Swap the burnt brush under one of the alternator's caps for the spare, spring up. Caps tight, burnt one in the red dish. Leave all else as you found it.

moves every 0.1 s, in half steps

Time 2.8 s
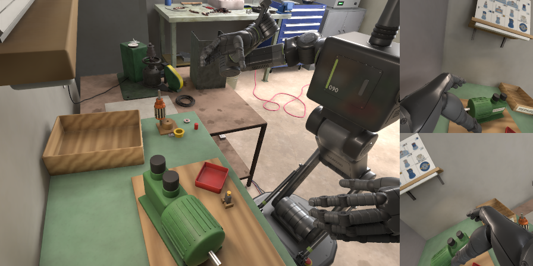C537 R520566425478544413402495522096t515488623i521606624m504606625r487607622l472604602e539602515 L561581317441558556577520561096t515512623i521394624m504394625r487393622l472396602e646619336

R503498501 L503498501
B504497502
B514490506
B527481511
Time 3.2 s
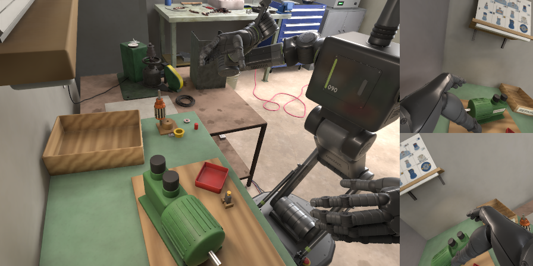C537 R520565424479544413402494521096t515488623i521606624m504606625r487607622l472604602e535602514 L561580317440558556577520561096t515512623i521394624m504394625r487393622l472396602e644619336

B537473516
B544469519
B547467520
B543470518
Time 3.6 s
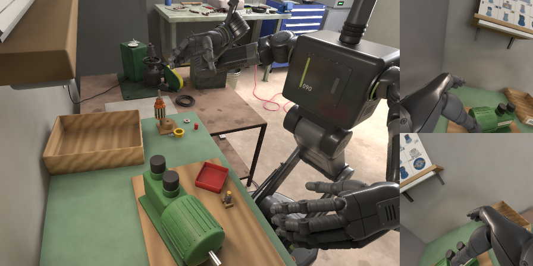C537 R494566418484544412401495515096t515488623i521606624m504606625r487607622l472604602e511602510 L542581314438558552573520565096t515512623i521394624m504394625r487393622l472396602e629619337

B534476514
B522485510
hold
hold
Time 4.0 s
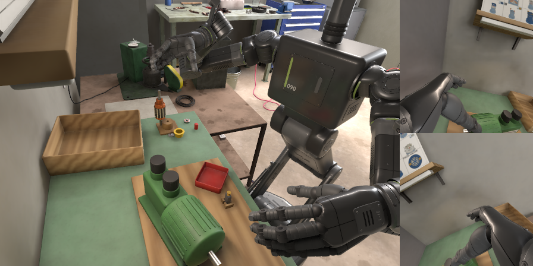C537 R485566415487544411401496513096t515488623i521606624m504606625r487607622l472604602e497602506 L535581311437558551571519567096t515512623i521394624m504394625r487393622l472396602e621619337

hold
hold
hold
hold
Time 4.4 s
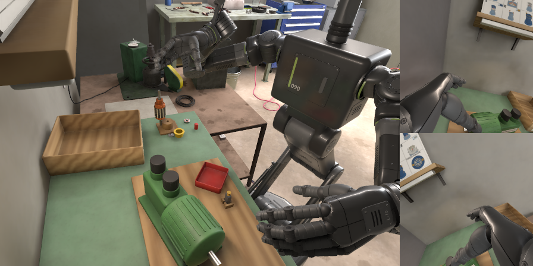C537 R487566415486544411401495513096t515488623i521606624m504606625r487607622l472604602e498602506 L537581311436558551571520567096t515512623i521394624m504394625r487393622l472396602e621619337

L496498502
hold
hold
hold
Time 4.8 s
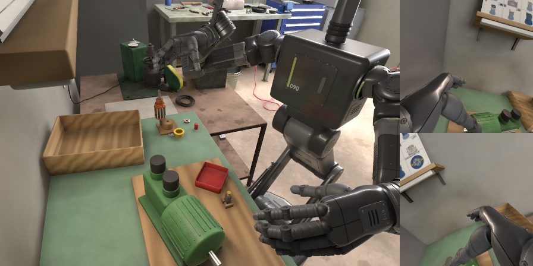C537 R487566415486544411401495513096t515488623i521606624m504606625r487607622l472604602e497602506 L537581311436558551571520567096t515512623i521394624m504394625r487393622l472396602e620619337

hold
hold
Rr500498500
Ri501500500m501500500r500475500l501490505
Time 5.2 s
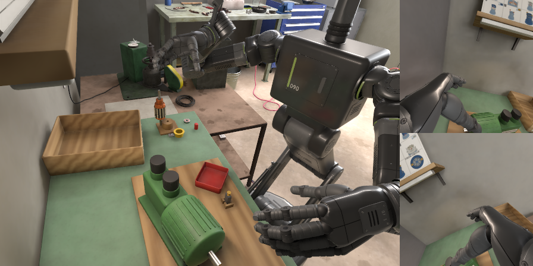C537 R487566415486544411401495513096t515488623i521606624m504606625r487604622l472604602e497602506 L537581311436558551571520567096t515512623i521394624m504394625r487393622l472396602e620619337

Ri502500500m502500500r501445484l504460505
Ri502500500r502442458l507438483
Rr502464448l506450456
Rr501489464l503478457
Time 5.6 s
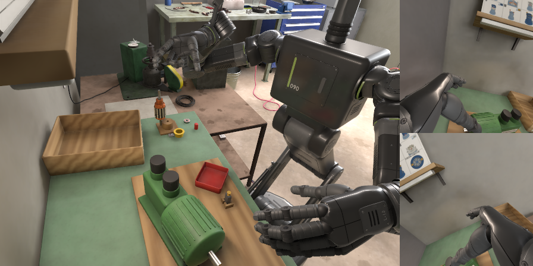C537 R487566415486544411401495513096t515488623i523606624m506606625r489540574l479538575e497602506 L537581311436558551571520567096t515512623i521394624m504394625r487393622l472396602e620619337

Rr501499485l500499478
Rl500500494
R502502499503500501500t500503501i500494501m500497500l500501496
R504516490512500504500t500509501i500488501m500491500r500500499
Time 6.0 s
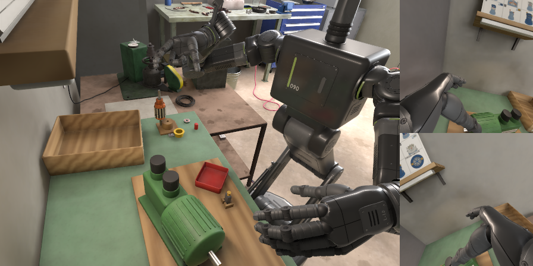C537 R487567415486545412401494513096t515489624i523601625m506604625r490540567l478539561e497602506 L537581311436558551571520567096t515512623i521394624m504394625r487393622l472396602e620619337

R508532477523502508500t500512501i500486501m500488500
R510544466532502511500t500512500i501488500m500488500
R509552459535502512500t500511500i501489500m500488500
R509554458537502511500t500512500i500491500m500488500
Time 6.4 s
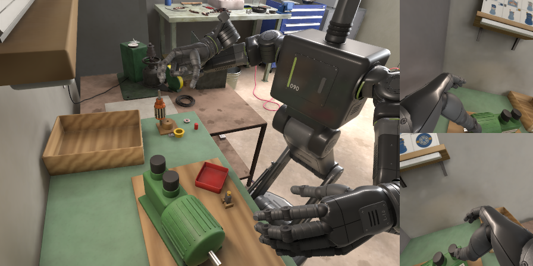C537 R488577408481562424402485512066t515505624i524585626m506588625r490540566l478539560e496601499 L537581311436558551571520567096t515512623i521394624m504394625r487393622l472396602e620619337

R509556459539504512500t500507500i500496500m501494500
R510554461539504512500t500505500i500497500m501495500
R509556459538502513500t500503500m500498500
R509556458538502513500t500513499i499493499m500493499r500500498l501500498e501488444
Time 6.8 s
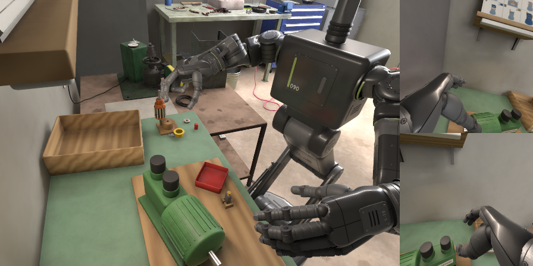C537 R489589400474578443404474508053t515513624i524580626m506582625r490540566l478539560e495599487 L537581311436558551571520567096t515512623i521394624m504394625r487393622l472396602e620619337

R509556459537502511500t500501500i500499500m500499500r500501500l501500500e503486443
R508546467532502511500t500498500m500499500r500500501
R506540474527502508500i500503500m500501500r500500501
R504520488
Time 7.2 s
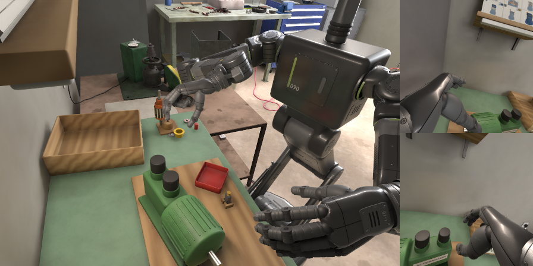C537 R490599394468587461406467503051t515513624i524580625m506580625r490540566l479539560e496597477 L537581311436558551571520567096t515512623i521394624m504394625r487393622l472396602e620619337

R503506497
hold
hold
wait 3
R500498504
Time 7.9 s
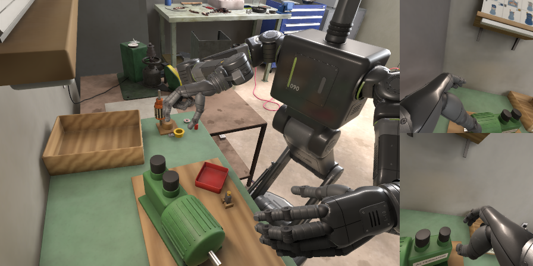C537 R491599394468587462406466503052t515513624i523580625m506580625r490540566l479539560e496597476 L537581311436558551571520567096t515512623i521394624m504394625r487393622l472396602e620619337

hold
hold
hold
R492506490505510491500e497476482
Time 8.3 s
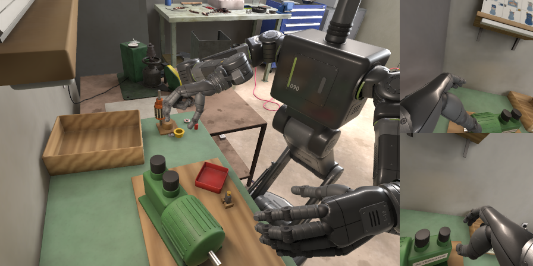C537 R490599394468587462406467503052t515513624i523580625m506580625r490540566l479539560e496597476 L537581311436558551571520567096t515512623i521394624m504394625r487393622l472396602e620619337

R483516479511520485500e491438467
R477520470515528479500e493418455
R475522471515530479500e500426452
R475520471512530478500e509444449
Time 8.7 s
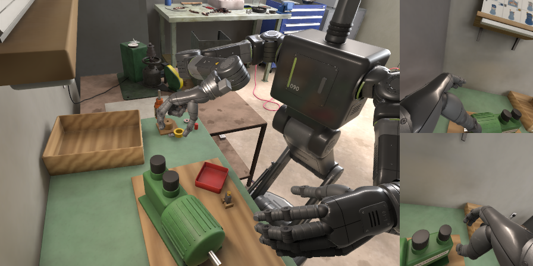C537 R486603389474593475404478517052t515513624i523580625m506580625r490540566l479539560e495584468 L537581311436558551571520567096t515512623i521394624m504394625r487393622l472396602e620619337

R473522472512530478500e515460446
R473522472514530477500e520470444
R473524470515528479500e525478440
R473522470513528479500e529474439
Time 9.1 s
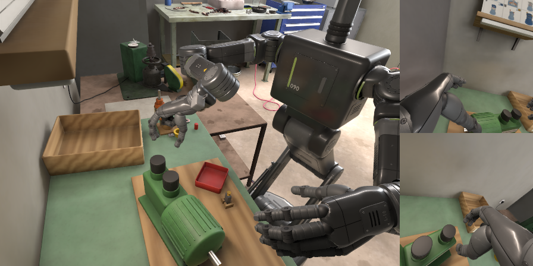C537 R481609383485598488407490535052t515513624i523580625m506580625r490540566l479539560e499577456 L537581311436558551571520567096t515512623i521394624m504394625r487393622l472396602e621619337

R473524472513528479500e533472439
R474522474513528479500e541472431
R478520477512526482500e546478434
R487510488506516489500e531488455
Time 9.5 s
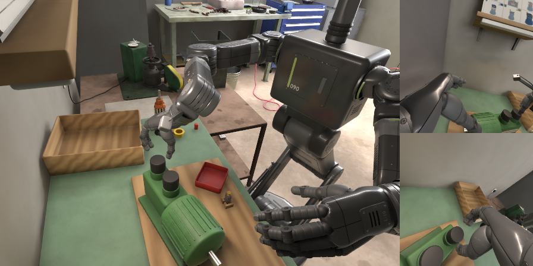C537 R477614377498600499414499552052t515513624i523580625m506580625r490540566l479539560e507572443 L537581311436558551571520567096t515512623i521394624m504394625r487393622l472396602e620619337

Re512494482
R498498505
hold
hold
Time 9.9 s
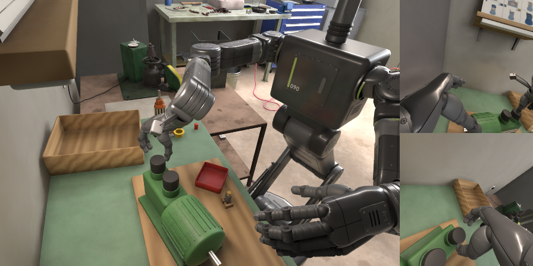C537 R476614377500600500416500554052t515513624i523580625m506580625r490540566l479539560e508571442 L537581311436558551571520567096t515512623i521394624m504394625r487393622l472396602e620619337

hold
R503510501
R505522502
R503530503
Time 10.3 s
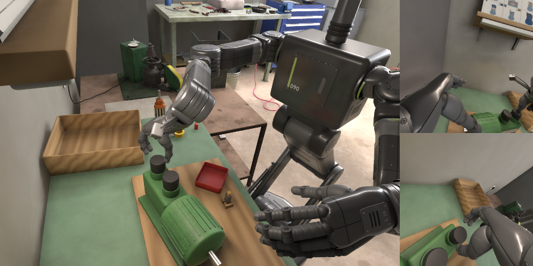C537 R476617376500600500416500554052t515513624i523580625m506580625r490540566l479539560e508573441 L537581311436558551571520567096t515512623i521394624m504394625r487393622l472396602e620619337

R502528504t500502500
R502526504t500501500i500499500m500499500
R502522504t500501500
R502514504
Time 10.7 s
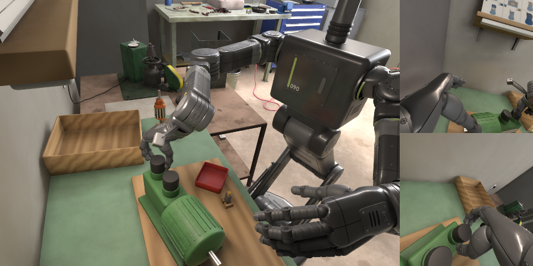C537 R477622377500600500416500554050t515514624i523580625m506579625r490540566l479539560e508576442 L537581311436558551571520567096t515512623i521394624m504394625r487393622l472396602e620619337

hold
hold
Rt500503500i500498500m500498500
Rt500508500i500492500m500492500
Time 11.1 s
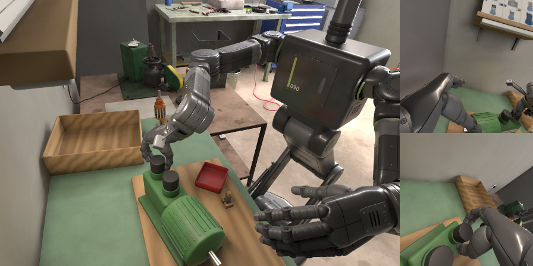C537 R477623377500600500416500554047t515516624i523578625m506578625r490540566l479539560e508577442 L537581311436558551571520567096t515512623i521394624m504394625r487393622l472396602e620619337

Rt500512500i500488500m500489500
Rt500509499i500496500m500496500r500500499l500500499
Rt502521495i499491498m499492497r500500497l500500497
R501498502t504536487i498484496m499485494
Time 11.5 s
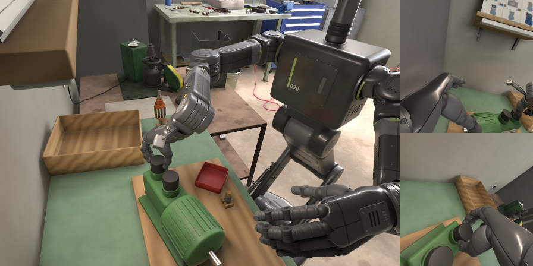C537 R477623377500600500416500554036t515522624i524574625m506573625r490540564l479540558e508577442 L537581311436558551571520567096t515512623i521394624m504394625r487393622l472396602e620619337

R499498503500498500500t504538485i498481495m499482493r500500497l500500497
R499496503500488500500t504537486i498479494m500480493r500500497
R499496503500476500500t505537485i498478494r500500497l501501498
R499496503500456500500t504539484i498477493m500480492r500500497l501501498
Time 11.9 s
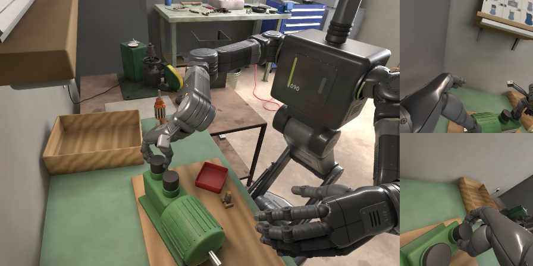C537 R477623377500600501411500545035t517523624i524573625m506572625r490540561l479540555e507577444 L537581311436558551571520567096t515512623i521394624m504394625r487393622l472396602e620619337

R498496501498436501500t502537485i498479494m500481493r500500497l500501498e463492556
R498496501498414501500t500535487i498480495m500484494l500500498
R499496498498396501500t496533488i498481495m501486495r500501498l500500498
R499496498500386500500t495532489m501487496l500501498e458498593
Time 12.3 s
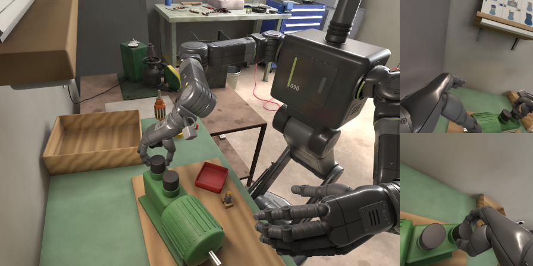C537 R476623377500600501401500487035t518522624i523573625m505571625r491541558l479541553e498576457 L537581311436558551571520567096t515512623i521394624m504394625r487393622l472396602e620619338

R502496499499382498500t495531490i499482496m501487496r499501499
R503496501499384498500t500530490i499483496r499501499l500501499
R503498501497386499500t502527492i499486497m501487496e481510570
R503498501498396501500t503520495i499490498m501490497r500501499l500500499e489500552
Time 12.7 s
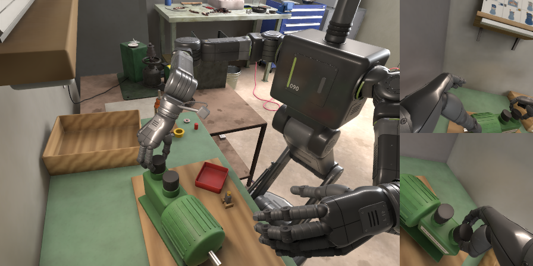C537 R476623377500600501439501421035t512522624i524572625m506572625r490542557l478542551e493577474 L537581311436558551571520567096t515512623i521394624m504394625r487393622l472396602e620619337

R503496501498404501500t503521495r500501499
R503496501498408501500t503519495m500490497r500502499
R503498501499410498500t503523493i498488497m500488496
R503498501500410500500t503520495i498490498m500491497
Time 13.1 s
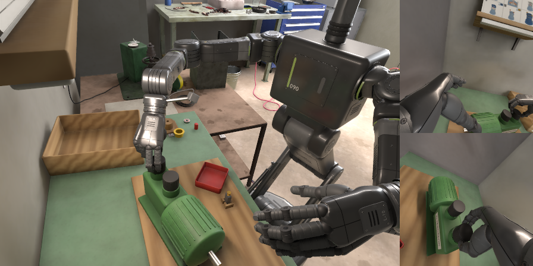C537 R476623377500600501498501400036t513521624i524572625m506572625r490543556l478542551e492579477 L537581311436558551571520567096t515512623i521394624m504394625r487393622l472396602e620619337

R503496503500406500500t503517496i499492498m500492497
R503496503500404500500t502516497m500493498
R505496502499418498500t501507499i500496499m500496499
R505496502498444501500t499500500i500499500m500499500
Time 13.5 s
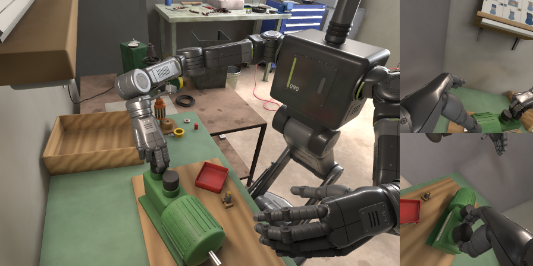C537 R476623376501600500553500415037t514520624i524573625m506572625r490543556l478542551e496582464 L537581311436558551571520567096t515512623i521394624m504394625r487393622l472396602e621619337

R505496502498480501500t500499500i500501500m500501500
R504498505501508502500i500502500m500502500e496494510
R500498504501544502500t500499500i500503500m500503500
R500498504501574502500t501498499i500505500m500504500
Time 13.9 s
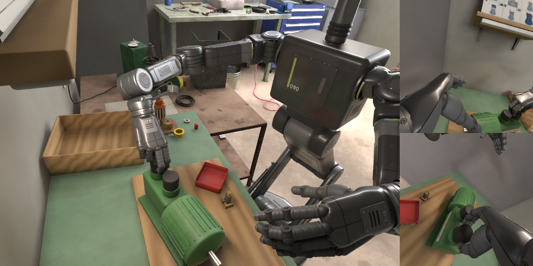C537 R477623377500600500548500412042t512518624i524574625m506574625r490543556l478542551e496581465 L537581311436558551571520567096t515512623i521394624m504394625r487393622l472396602e621619337

R500498504500590500500t502497500m500504500r500498504l500499504
R502498504498594501500t502498500i500502500r500499503l500499503
R501498502498590501500r500498506l501498506
R503498501498590501500r500499504l501499503
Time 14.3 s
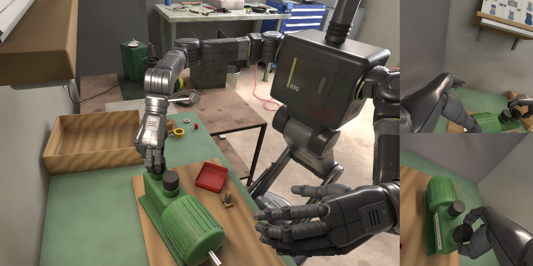C537 R476623377499600501488500401048t515515624i524578625m506578625r490542560l478540555e492578477 L537581311436558551571520567096t515512623i521394624m504394625r487393622l472396602e621619337

R501498502499592498500r500500504l500500503
R502496499499596498500r500500502l500500502
R502498499500604500500r500500502
R500496500500614500500r500500502
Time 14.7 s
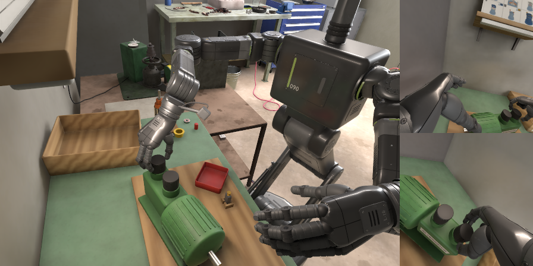C537 R477623377500600500423500436048t515515624i524578625m506578625r490541564l478539558e493575474 L537581311436558551571520567096t515512623i521394624m504394625r487393622l472396602e620619337

R501496502500620500500r500500502l501500501e526490411
R501498502500622500500r500499501
R501498502501622502500r500499501
R502498504503622501500e560504387
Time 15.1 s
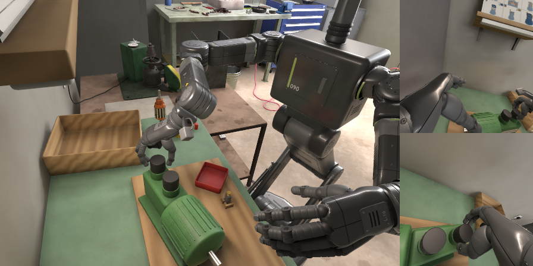C537 R476623376500600499401500515048t515515624i524578625m506578625r490540566l479539559e499574456 L537581311436558551571520567096t515512623i521394624m504394625r487393622l472396602e620619337

R503498503502612499500
R503500503502602499500e573498403
R502500506502586499500t500505500i500496500m500496500
R502498506500562500500i500495500m500495500
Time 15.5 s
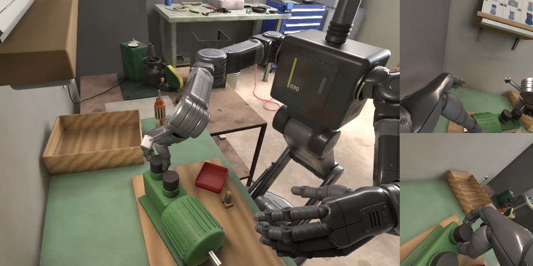C537 R476623376500600500431500573044t515517624i524576625m506576625r490540566l479539559e512574436 L537581311436558551571520567096t515512623i521394624m504394625r487393622l472396602e620619337

R502498506500532500500t500505500m500495500
R502500506500502500500t500504500i500501500m500495500
R502498504500470500500t500502500i499499500m500498500
R500498504500436500500t502518496i499490498m500491497r500500498l500500499e443494562
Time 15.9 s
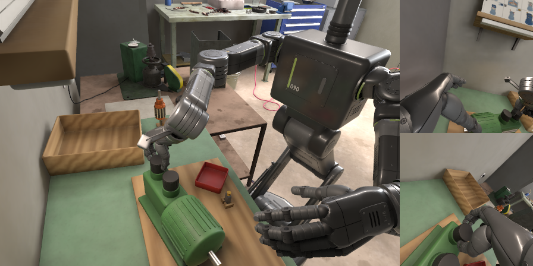C537 R476623377500600500431500573039t515520624i524575625m506574626r490540566l479539559e514575435 L537581311436558551571520567096t515512623i521394624m504394625r487393622l472396602e620619337

R500498504500414500500t502528492i498485497m499486495r500500497l500500497
R502498504499398498500t501526493i499487498m499487496r500500497
R501498502499388498500t501527492i499487497r500500497l501500498e439492598
R501498502499380498500t501527491m500487495r500500497l501501498
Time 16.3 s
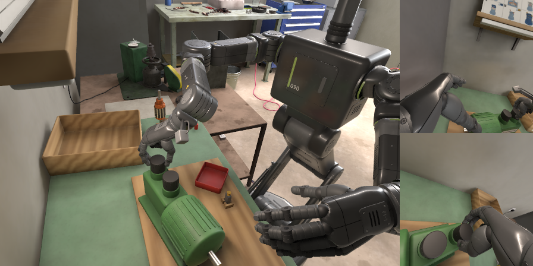C537 R476623377500600500401500515035t516522624i524573625m505572625r490540563l479540556e501573453 L537581311436558551571520567096t515512623i521394624m504394625r487393622l472396602e621619338

R502498504500378500500t501527492m501487496r500500497l501501498
R501498502499380498500t501525492i498488497m501488496r500500497l500500498e465504599
R501498502499378498500t500523494i498489498m500489497r500500497l500500498
R501498502497390499500t500521494i498490498m500490497l500500498e483502565
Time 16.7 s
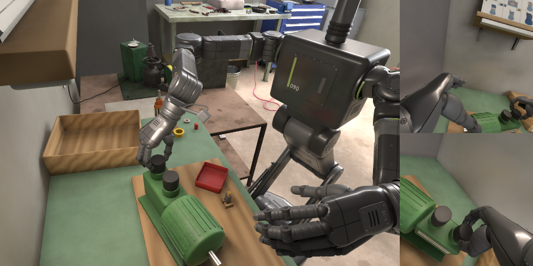C537 R476623377500600501430501429036t515522624i524573625m506572625r490540559l479540553e493573472 L537581311436558551571520567096t515512623i521394624m504394625r487393622l472396602e621619337

R501498502497400499500t500519495i499491498m500491497r500501498l500501498
R501498502498408501500t500518495
R503498501500412500500t500517496i499492499
R503498501500414500500t500518496r499501499l500501499
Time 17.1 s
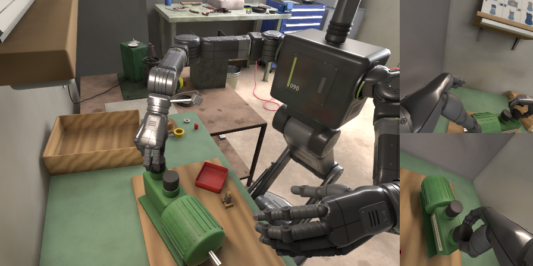C537 R476623377500600501485501401036t515522624i524573625m506572625r490541557l479541551e492576478 L537581311436558551571520567096t515512623i521394624m504394625r487393622l472396602e621619338

R503498501500410500500t500521495i499490498m500490497
R501498502500408500500
R501498502500406500500r500502499
R503498501498422501500
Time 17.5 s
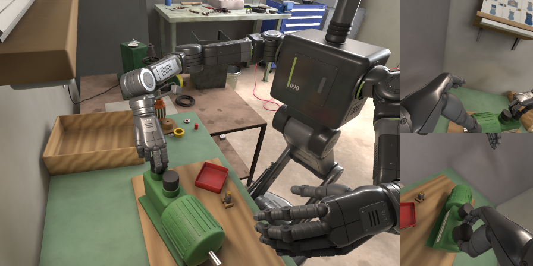C537 R476623377500600500546500411036t515522624i524572625m506572625r490543556l478542551e495580468 L537581311436558551571520567096t515512623i521394624m504394625r487393622l472396602e621619338

R503498503498446501500
R503498503500474500500
hold
R503498501501498502500t501520495i499492499m501491498
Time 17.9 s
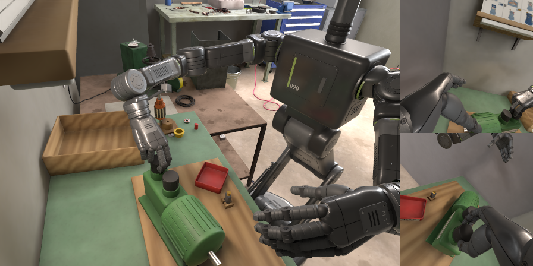C537 R476623377501600500560500420036t514521624i524572625m506572625r490543556l478542551e497580460 L537581311436558551571520567096t515512623i521394624m504394625r487393622l472396602e621619338

hold
hold
Rt501512498i499495499m500495499
R503498501501504502500t500502500i500499500m500499500
R503498503501512502500t500499500i500501500m500501500
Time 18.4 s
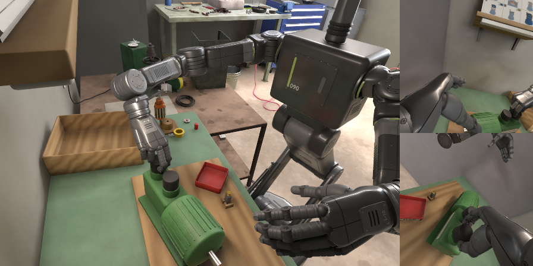C537 R476623377500600500560500420037t514520624i524572625m506572625r490543556l478542551e497580460 L537581311436558551571520567096t515512623i521394624m504394625r487393622l472396602e621619338

R502498504500528500500t500499500i500502500m500502500
R502498504500554500500t500499500i500503500m500502500
R500498504500580500500t501499500i500503500m500503500e476496573
R502498504500592500500t502497500i500503500m500504500r500498502l500499502
